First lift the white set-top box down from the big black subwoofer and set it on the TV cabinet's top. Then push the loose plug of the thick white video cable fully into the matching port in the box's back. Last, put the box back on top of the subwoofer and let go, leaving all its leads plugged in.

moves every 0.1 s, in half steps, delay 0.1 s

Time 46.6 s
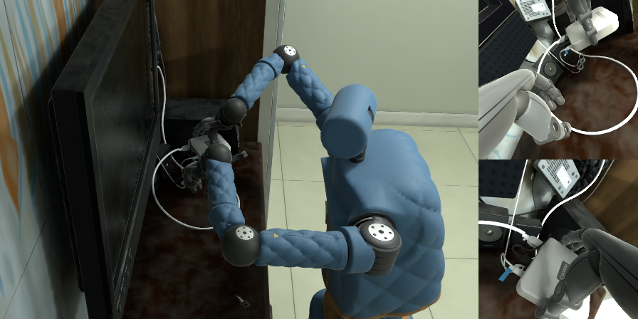C534 R482759651491600501453495588096t517488622i530612619m506611623r482611619e546700689 L481763593504600505565501424033t517478623i526429625m506429624r487460567e509726495

R496448571500516500500e525510522
R496460577502518501500t499539502i499476506m500478503r501488503
R499472581502518501500i499476506
R501482584502518501500i499476506
R501490586502518501500i499476506m500478502
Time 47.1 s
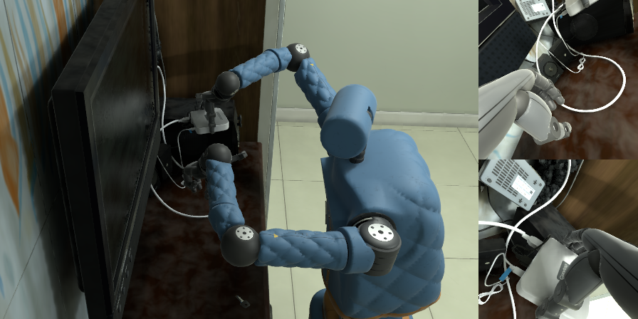C534 R481748672492600502467495594096t517488622i530612619m506611623r482611619e555702696 L481763593504600505565501424033t517478623i526429625m506429624r487460567e509726495

R501494586500518500500i499476506
R501492584502518501500i499476506
R502494582502518501500i499476506
R503502572502516501500t499538502i499476506
R504518546501510503500i499476506e500522509
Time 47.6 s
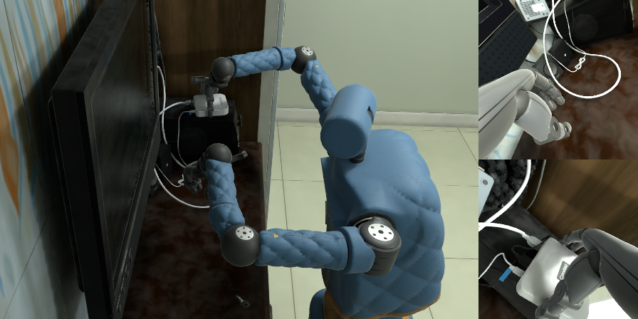C534 R481747696493600504483495598096t517488622i530612619m506611623r482611619e562706701 L481763593504600505565502424033t517478623i526429625m506429624r487460567e509726495

R502524521i499476506
R502512505502502501500i499476506
R503498499i499476506
Ri499476506
Ri499476506
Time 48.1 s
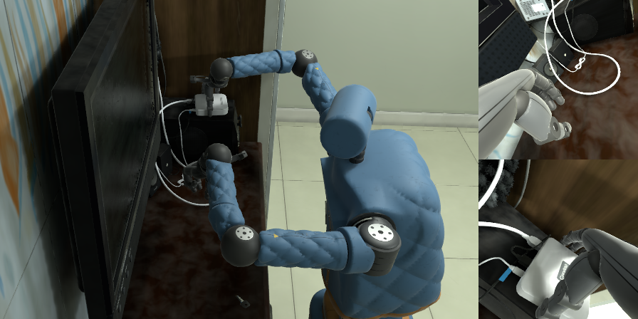C534 R481751703492600505488494599096t517488622i530612619m506611623r482611619e563710703 L481763593504600505565501424033t517478623i526429625m506429624r487460567e509726495

Ri499476506
Rt499537502i499475506r501487503
R503494497i499475506
Ri499475506
R502494496i499475506
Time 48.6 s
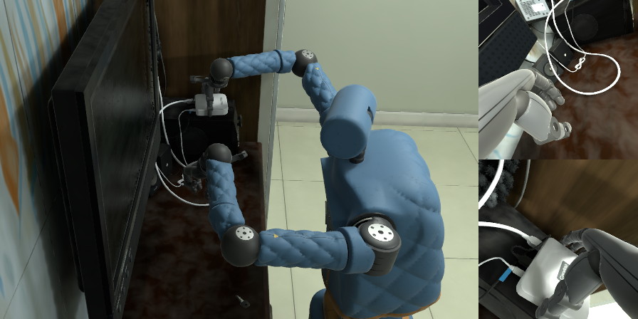C534 R481751703492600505488494599096t517488622i530612619m506611623r482611619e563710703 L481763593504600505565501424033t517478623i526429625m506429624r487460567e509726495

Ri499475506
Ri499475506
Ri499475506
R503498497t499536502i499475506
R503502497i499475506
R503504499i499475505
R503504499i499475505
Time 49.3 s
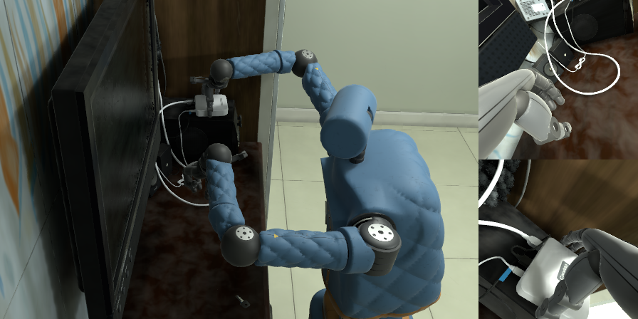C534 R481752703492600505488494599096t517488622i530612619m506611623r482611619e563710703 L481763593504600505565501424033t517478623i526429625m506429624r487460567e509726495

R503504497i499475506
R503504497i499476506
R503504499i499476506
R503506499i499475506r501487504
R503496499t499535502i499475506
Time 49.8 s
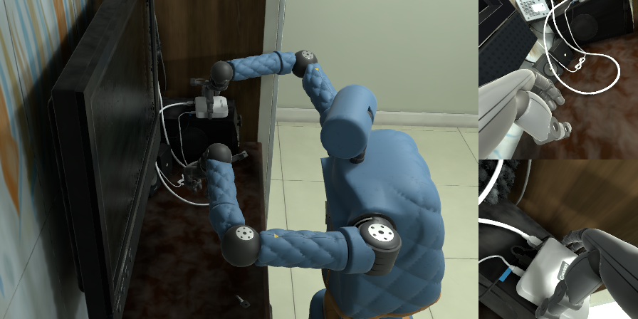C534 R482754703492600504488495599096t517488622i530612619m506611623r482611619e563711704 L481763593504600505565502424033t517478623i526429625m506429624r487460567e509726495

Ri499475506
Ri499475506r501485504
Ri499475506r501485504
Ri499475506r501485504
Ri499475506r501485504
Rt499526503i499481505m500483502r501489503
Rt500509502i500494502m500494501r500496501
Rt500499500i500501500m500501500r500501500
Rt500499500i500501499m500501499r500501499
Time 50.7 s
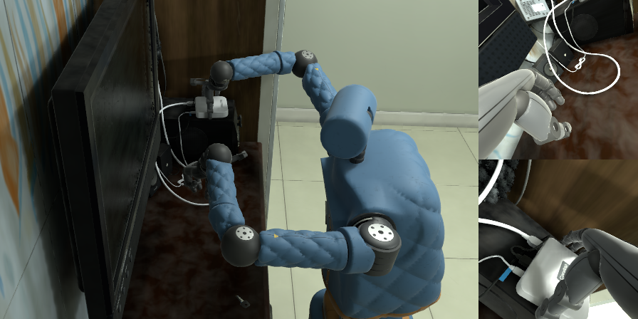C534 R482754703492600504488495599096t517488621i530613619m506611623r482611619e563711704 L481763593504600505565501424033t517478623i526429625m506429624r487460567e509726495

Rt500499500i500501499m500502499r500502499
Rt500500501i500502498m500502498r500502498
Rt500497499i501506495m500505496r499505496
Rt501488493i501513490m500509493r499507494
R501498498t501487493i501511492r499509493
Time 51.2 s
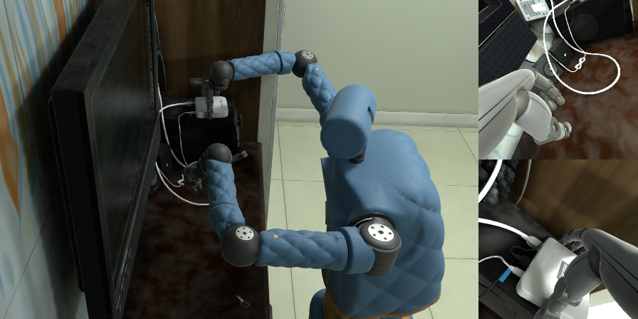C534 R482754703492600504488495599096t516482620i530616616m506615621r481615617e563711703 L481763593504600505565501424033t517478623i526429625m506429624r487460567e509726495

R501498498500500500500t500492495i501506496m500503497r500504497
Rt500499500i500500501m500498501r500500501
Rt500502501i500497503m500497502r500497503
Rt500503502i499496504r500497502
Rt500502501i499495504
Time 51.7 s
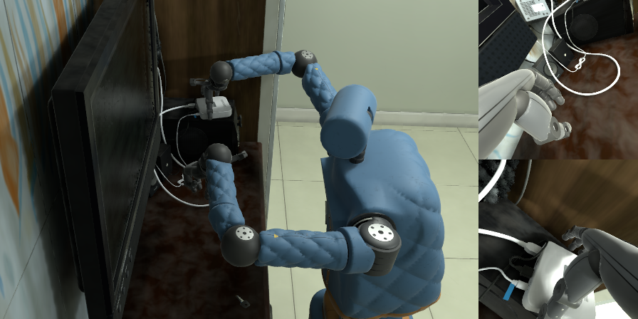C534 R481754703492600504488495599096t517472615i531625610m506620617r481620613e563711703 L481763593504600505565501424033t517478623i526429625m506429624r487460567e509726495

Ri499495504
Rt500501500i499495503
Rt500501500i500497502
hold
Ri500499501
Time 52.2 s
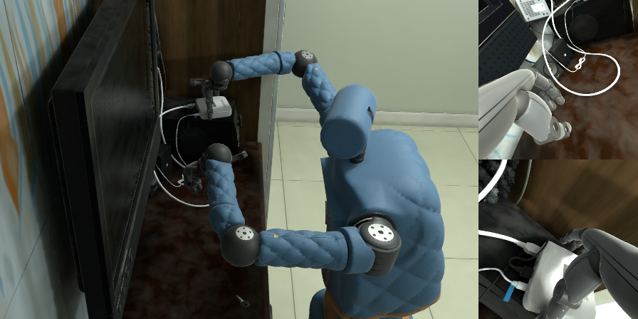C534 R481754703492600504488495599096t517475616i530618616m506619617r481618614e563711703 L481763593504600505565501424033t517478623i526429625m506429624r487460567e509726495

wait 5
R503494497
R503482497
R502468496
R502458496
R507452494
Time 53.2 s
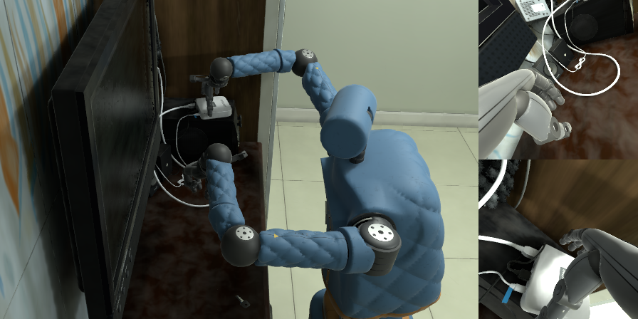C534 R481750703492600504488495599096t517476616i530617617m506619617r481618614e563709703 L481763593504600505565501424033t517478623i526429625m506429624r487460567e509726495

R519446487
R531444479e512472492
R545444472e524462491
R555446466e531458490
R558448465e534456487
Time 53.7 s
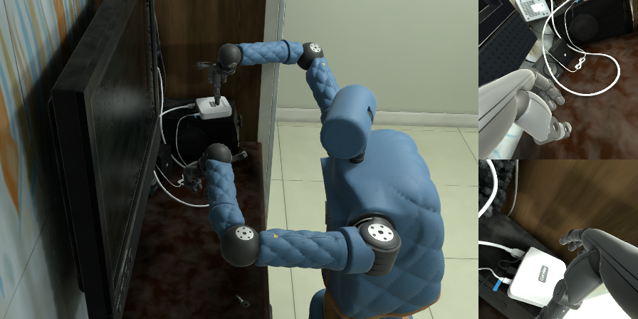C534 R489735698492600505488495599096t517476616i530617617m506619617r481618614e567703702 L481763593504600505565501424033t517478623i526429625m506429624r487460567e509726495

R557448466e536454483
R552450467e535454481
R546456470e532454477
R537466477e527462479
R527476484e520470480
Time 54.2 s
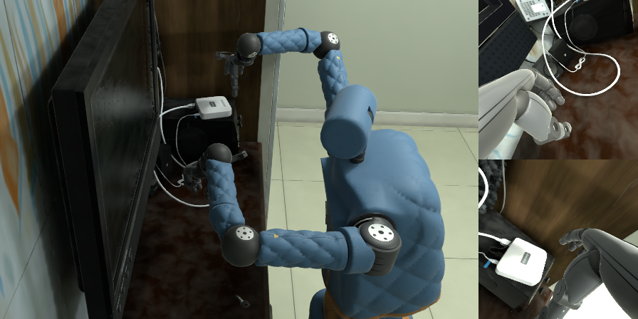C534 R503723689492600505488494599096t517476616i530617617m506619617r481618614e578691698 L481763593504600505565501424033t517478623i526429625m506429624r487460567e509726495

R515486491e508482486
hold
hold
hold
hold
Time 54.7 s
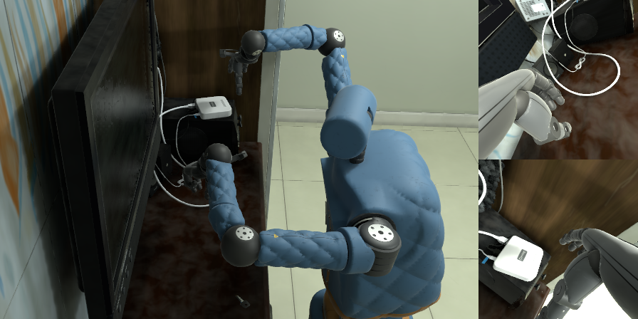C534 R505721688492600504488495599096t517476616i530617617m506619617r481618614e582687695 L481763593504600505565501424033t517478623i526429625m506429624r487460567e509727495

hold
hold
hold
hold
hold
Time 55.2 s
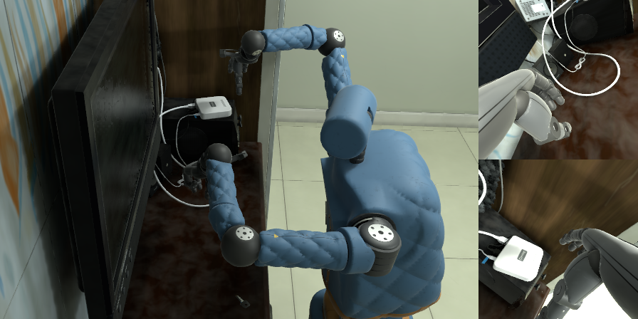C534 R505721688492600504488495599096t517476616i530617617m506619617r481618614e582687695 L481763593504600505565501424033t517478623i526429625m506429624r487460567e509726495

done
